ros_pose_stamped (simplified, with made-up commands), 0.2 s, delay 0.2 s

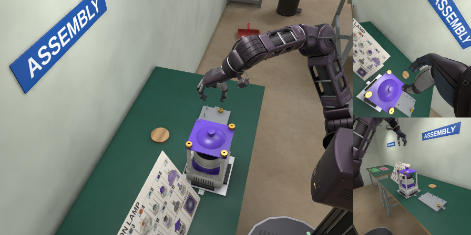R 493 -39 485, -5 -3 -100, 100 6 -5, 41, tips 13 12 105, 20 66 105, 6 66 105, -8 34 55, -18 33 50. Base. Camera 371 609 1124, 24 -62 -74, -95 -32 -3
pose: {position: {x: 0.4928, y: -0.0394, z: 0.4850}, orientation: {x: -0.686, y: -0.727, z: 0.028, w: 0.010}}
gripper: {position: 0.0409}
thumb: {thumb_x: 0.0127, thumb_y: 0.0124, thumb_z: 0.1048}
index: {index_x: 0.0200, index_y: 0.0661, index_z: 0.1055}
middle: {middle_x: 0.0057, middle_y: 0.0657, middle_z: 0.1052}
ring: {ring_x: -0.0080, ring_y: 0.0338, ring_z: 0.0555}
little: {little_x: -0.0179, little_y: 0.0325, little_z: 0.0498}
base: {forward: 0.0000, left: 0.0000, turn_left: 0.000}

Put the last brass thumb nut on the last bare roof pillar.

pose: {position: {x: 0.5156, y: -0.0522, z: 0.4499}, orientation: {x: -0.569, y: -0.822, z: 0.035, w: 0.012}}
gripper: {position: 0.0408}
thumb: {thumb_x: 0.0129, thumb_y: 0.0124, thumb_z: 0.1049}
index: {index_x: 0.0199, index_y: 0.0661, index_z: 0.1054}
middle: {middle_x: 0.0057, middle_y: 0.0658, middle_z: 0.1052}
ring: {ring_x: -0.0080, ring_y: 0.0338, ring_z: 0.0556}
little: {little_x: -0.0176, little_y: 0.0324, little_z: 0.0497}
base: {forward: 0.0002, left: 0.0001, turn_left: 0.000}
